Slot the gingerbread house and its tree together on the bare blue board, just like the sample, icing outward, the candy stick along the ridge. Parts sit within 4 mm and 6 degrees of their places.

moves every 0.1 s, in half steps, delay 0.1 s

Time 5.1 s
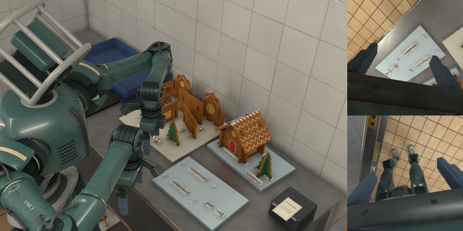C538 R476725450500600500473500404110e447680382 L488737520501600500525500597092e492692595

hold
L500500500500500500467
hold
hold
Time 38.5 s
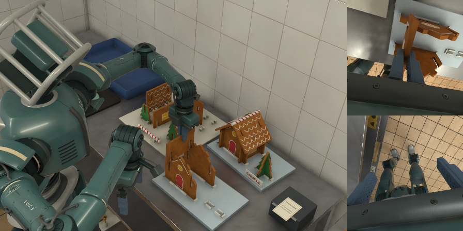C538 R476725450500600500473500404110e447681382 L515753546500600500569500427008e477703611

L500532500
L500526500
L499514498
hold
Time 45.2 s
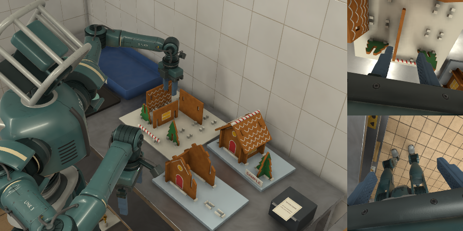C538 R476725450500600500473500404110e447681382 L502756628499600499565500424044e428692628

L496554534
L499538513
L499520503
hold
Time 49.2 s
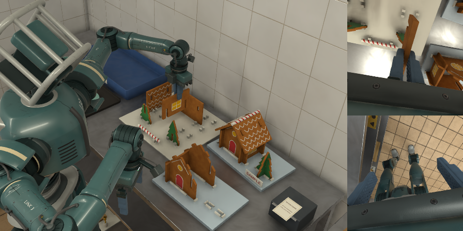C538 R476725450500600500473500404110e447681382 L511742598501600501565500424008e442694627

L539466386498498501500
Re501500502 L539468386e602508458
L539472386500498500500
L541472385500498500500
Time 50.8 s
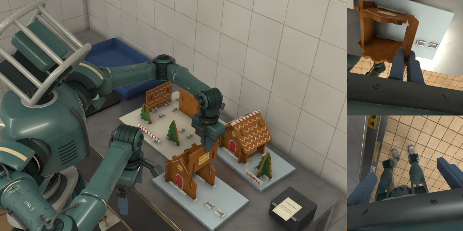C538 R476725450500600500473500404110e447681382 L534747525500600500568500427008e496703589

hold
hold
L498506501
L497512499502498499500
L497514499
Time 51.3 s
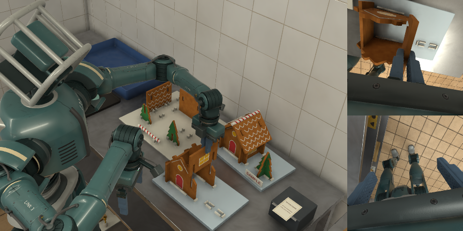C538 R476725450500600500473500404110e447681382 L534748526500600500568500427008e495703589

L499516498
L500522500
L501528502
L498534501
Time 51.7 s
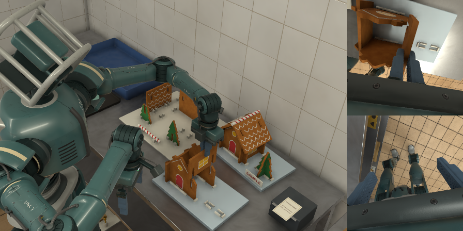C538 R476725450500600500473500404110e447681382 L534752525501600501569500428008e495704589

L498536501
L500534500
L500526500
L500514500
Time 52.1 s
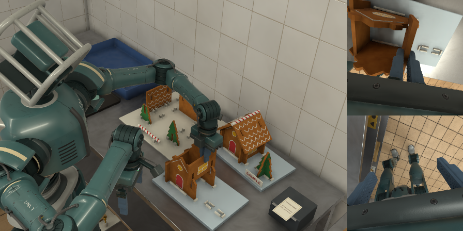C538 R476725450500600500473500404110e447681382 L534759526501600501569500428008e495707589

hold
L500500500
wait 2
L500502500
L500504500
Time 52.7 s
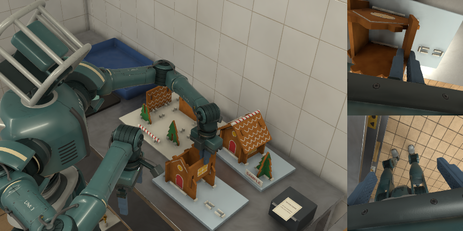C538 R476725450500600500473500404110e447681382 L534761526501600501569500428008e495708589

L500508500
L500510500
L500512500
L500512500
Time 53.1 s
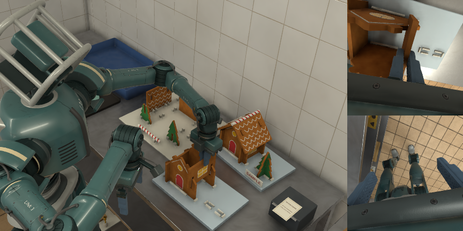C538 R476725450500600500473500404110e447681382 L534763526501600501569500427008e495709589

L500510500
L500510500
L500512500
L500512500
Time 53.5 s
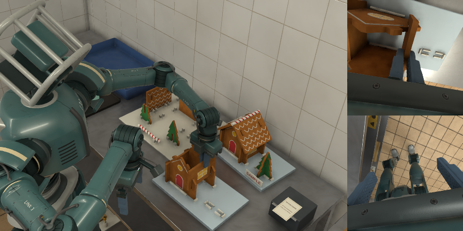C538 R476725450500600500473500404110e447681382 L534765526501600501569500428008e494710589

L500512500
L500510500
L500510500
L500510500
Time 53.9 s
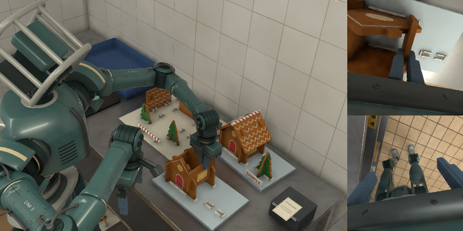C538 R476725450500600500473500404110e447681382 L534768526501600501569500428008e494711589

L499512498
L499512498
L500512500
L500512500
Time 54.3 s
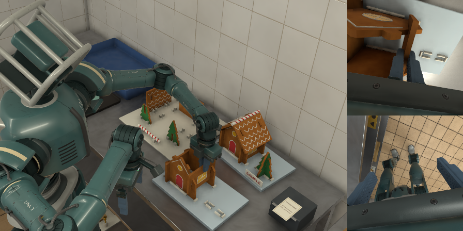C538 R476725450500600500473500404110e447681382 L534771525501600501569500428008e494712589

L500512500
L500510500
L500510500
L500510500
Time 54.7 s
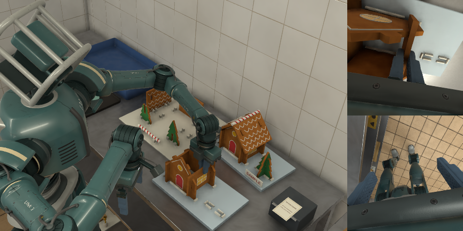C538 R476725450500600500473500404110e447681382 L534773525501600501569500427008e494713589

L500512500
L500512500
L500510500
L500508500
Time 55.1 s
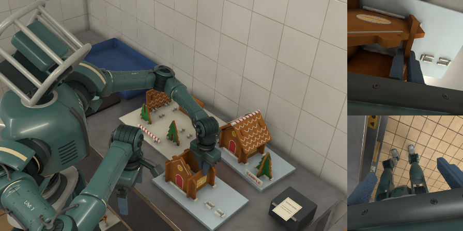C538 R476725450500600500473500404110e447681382 L534775525501600501569500428008e494714588

L500506500
L500504500
L500504500
L500504500
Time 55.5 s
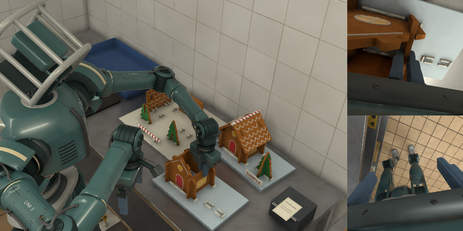C538 R476725450500600500473500404110e447681382 L534777525501600501569500428008e494714588

hold
hold
L500500500500500500509
hold
hold
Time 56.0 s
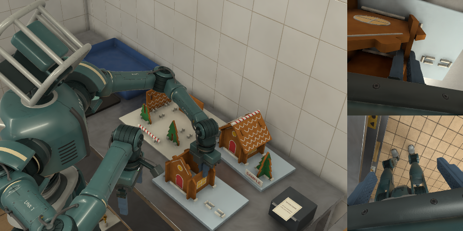C538 R476725450500600500473500404110e447681382 L534777525501600501569500427010e494715588

hold
hold
hold
L500488500
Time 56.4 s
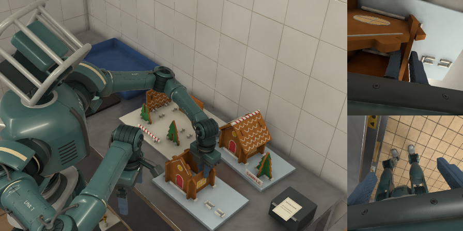C538 R476725450500600500473500404110e447681382 L534777525501600501569500427017e494715588

L500472500
L500460500
L495456504
L485454517500504500500
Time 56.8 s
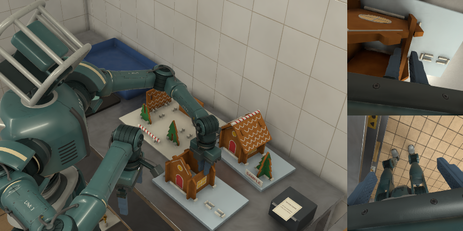C538 R476725450500600500473500404110e447681382 L534772525501600501569500427017e494713589

L475448534500510500527
L462442550500522500500
L450434563501534502500
L443432572501542502500
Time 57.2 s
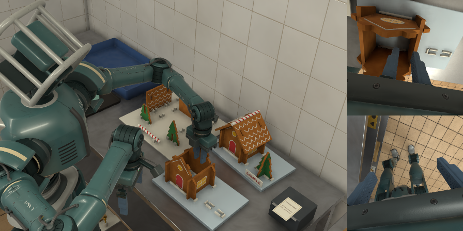C538 R476725450500600500473500404110e447681382 L529761532501600501563500422027e490708596

L439434580500546500500
L438442587500548500500
L437452596501548502500
L439472602499546503500
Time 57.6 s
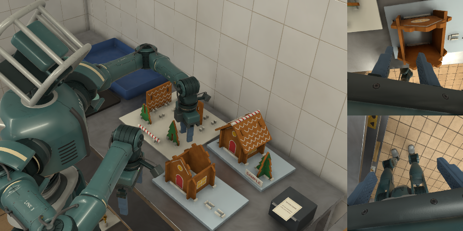C538 R476725450500600500473500404110e447681382 L516747549502600500534500406044e476702612

L441490607499548503500
L446510607501548502500
L450522608500546500500
L452530607500546500500
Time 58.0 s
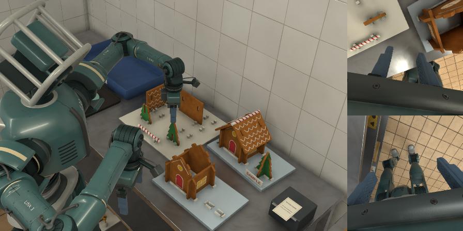C538 R476725450500600500473500404110e447681382 L504744571501600500501500400044e452696625

L454534606500548500500e389478512
L455534608500548500500e396482503
L456534608500548500500e404482497
L455536608502548499500e419486491
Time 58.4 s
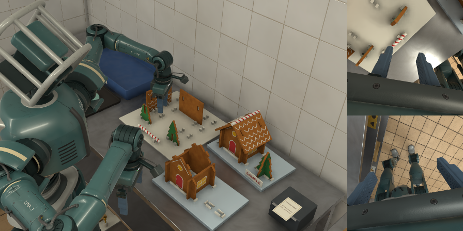C538 R476725450500600500473500404110e447681382 L494751594500600499467499406044e427691628

L455538608502548499500e431488489
L456538606502546499500e444492488
L460536600500542500500e457494489
L465534587500534500500e471498492
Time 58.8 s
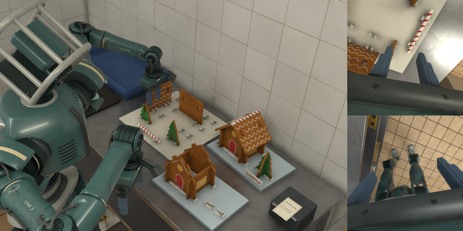C538 R476725450500600500473500404110e447681382 L484759616500600500437500422044e411689626

L471532569502522499500e481500495
L483528543502510499500e493504498
L490524523
L497514508
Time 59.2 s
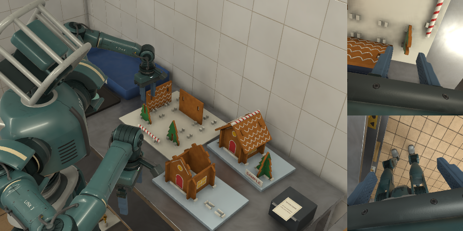C538 R476725450500600500473500404110e447681382 L478767632500600500425500434044e407689625

hold
L500500500
hold
L500502500500500500482
L493512494
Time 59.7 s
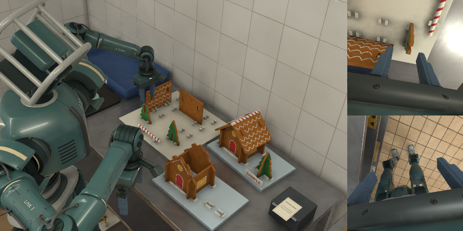C538 R476725450500600500473500404110e447681382 L477768633500600500425500434044e407689625

L489522489500502500500
L488532492
L493540494502500499500
L497542497
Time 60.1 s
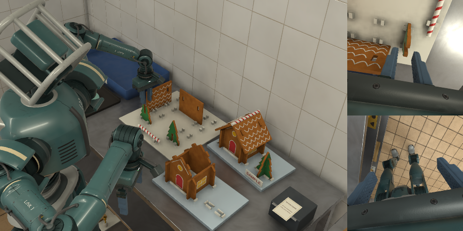C538 R476725450500600500473500404110e447681382 L476772631500600500424500435026e406689625

L499536498
L500532500
L500526500
L500516500e503510501
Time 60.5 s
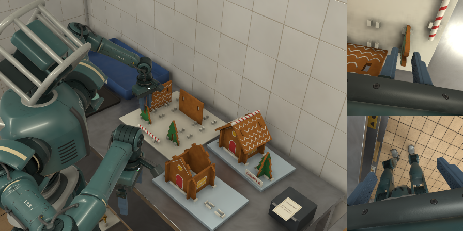C538 R476725450500600500473500404110e447681382 L475780631500600501424501435026e409689625

hold
hold
L500498500500502500482
hold
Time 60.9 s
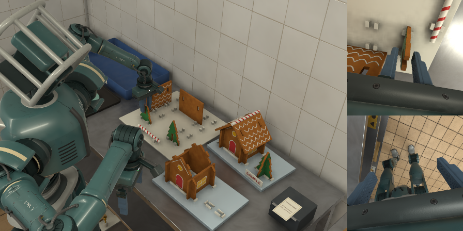C538 R476725450500600500473500404110e447681382 L475782631500600501424501435026e410691626

hold
hold
hold
hold
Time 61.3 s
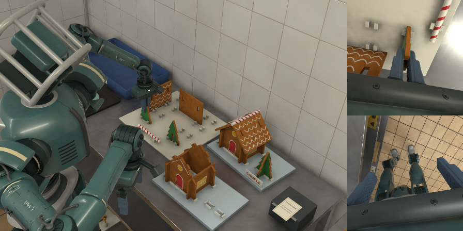C538 R476725450500600500473500404110e447681382 L475782631500600501424501435008e410691626

L500490500
L500478500
L500464500
L502454499
L507438486
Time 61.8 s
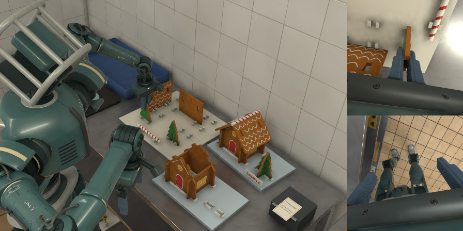C538 R476725450500600500473500404110e447681382 L475778631500600501424501435008e408690625

L516424470e488492496
L527420448e504496500
L540422426e524498506
L548430410e543504511
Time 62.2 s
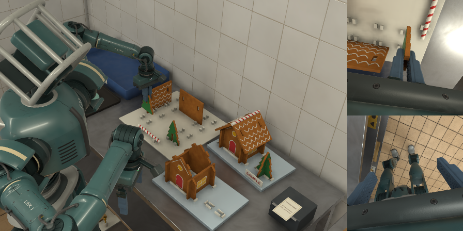C538 R476725450500600500473500404110e447680382 L479763625501600501424501435008e406688624

L552440402e562512514
L554448397498498501500
L554454397
L555462394
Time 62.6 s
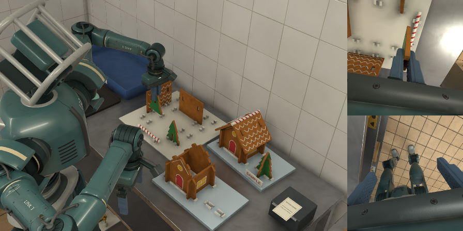C538 R476725450500600500473500404110e447680382 L489749605500600501424501435008e418689627

L555466394
L557472394500498500500
L558478391
L558486391
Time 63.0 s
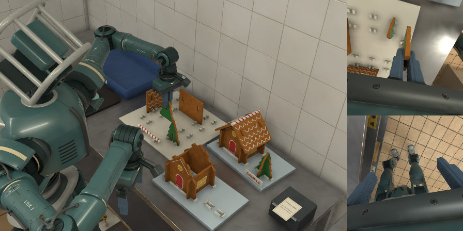C538 R476725450500600500473500404110e447681382 L501742582500600501425501434008e442693627

L559490388
L559496388500498500500
L560504386e614518429
L560512390
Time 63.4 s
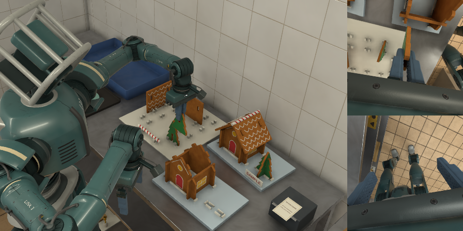C538 R476725450500600500473500404110e447681382 L514739558500600501426501433008e470700616

L560516390
L557524389497500499500
L557530389497498499500
L555540394
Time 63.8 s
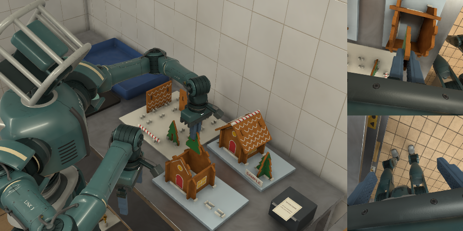C538 R476725450500600500473500404110e447681382 L526743535500600501426500433008e490703598

L554546397
L552558402
L549568407
L540580426
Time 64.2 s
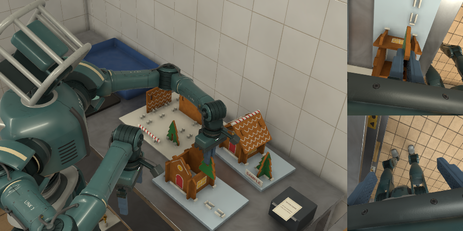C538 R476725450500600500473500404110e447681382 L538752513500600500427500432008e501707577

L529582448
L517572472
L508558488
L501546497
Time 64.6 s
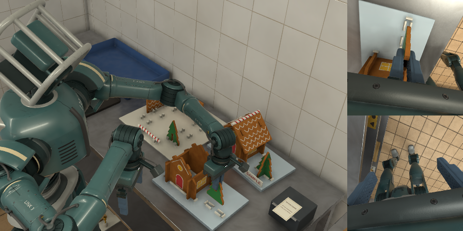C538 R476725450500600500473500404110e447681382 L544768500500600501427500432008e503713563

L500532500
L501516502500498500500
hold
L500500500
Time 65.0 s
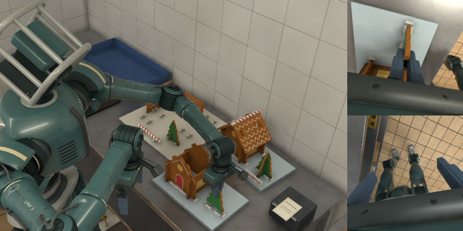C538 R476725450500600500473500404110e447681382 L544775500500600500427500432008e503717562

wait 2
L500502500
L500506500
L500508500
L500510500
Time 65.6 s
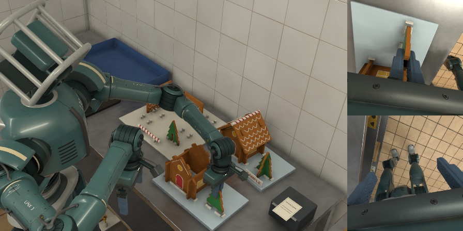C538 R476725450500600500473500404110e447681382 L544776500500600500427500431008e502717562

L502512499
L502512499
L500510500
L500508500
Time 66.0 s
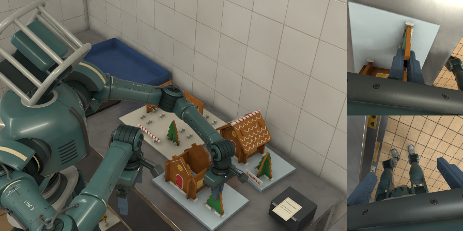C538 R476725450500600500473500404110e447681382 L545778500500600500427500432008e502718561

L500508500
L500506500
L500506500
L500504500
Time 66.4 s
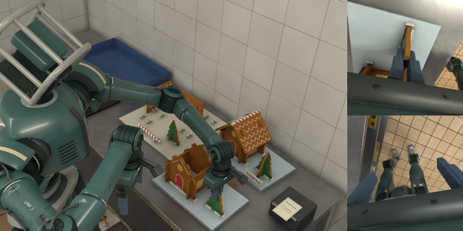C538 R476725450500600500473500404110e447681382 L545780500500600500427500431008e502719561

hold
L500500500
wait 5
L500500500500500500509
hold
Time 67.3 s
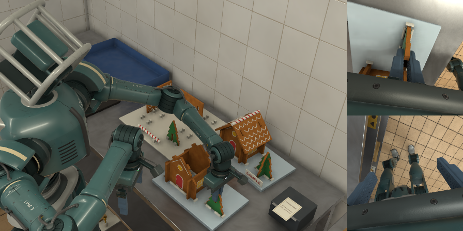C538 R476725450500600500473500404110e447681382 L545780500500600500427500431008e502719561

hold
hold
hold
hold
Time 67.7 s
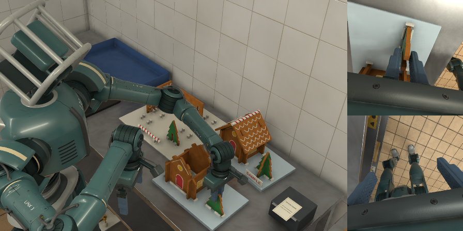C538 R476725450500600500473500404110e447681382 L545780500500600500427500431017e502719561

hold
L499486498
L499472498
L500458500
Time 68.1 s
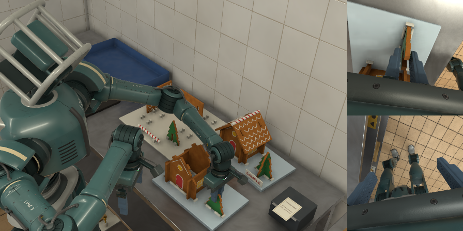C538 R476725450500600500473500404110e447681382 L544779500500600500427500431017e502718561

L499452503
L496446512
L491444525501500502527
L483434545
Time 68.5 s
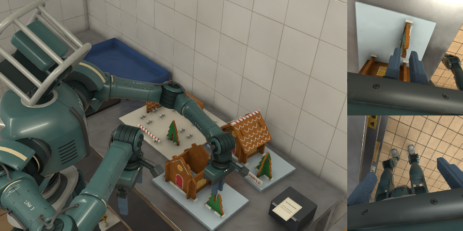C538 R476725450500600500473500404110e447681382 L544769500500600500427500431017e503714563

L477426563500502500500
L472424582
L466428593
L463442603501502502500
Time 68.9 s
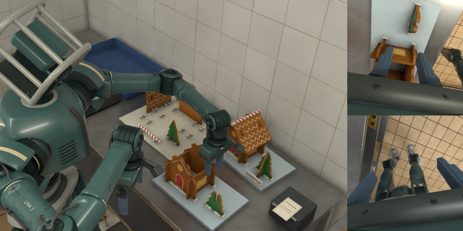C538 R476725450500600500473500404110e447681382 L540754513500600500427500432044e501708577

L460456611
L459470613
L458478616
L456484616501502502500
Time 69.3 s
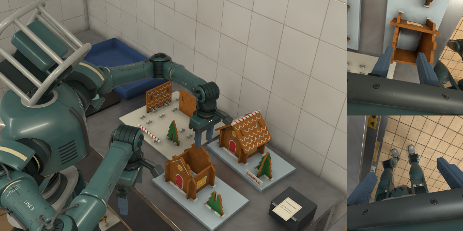C538 R476725450500600500473500404110e447681382 L531744536500600500426500433044e490704597

L458486616
L456490616
L458496616
L459510613500502500500
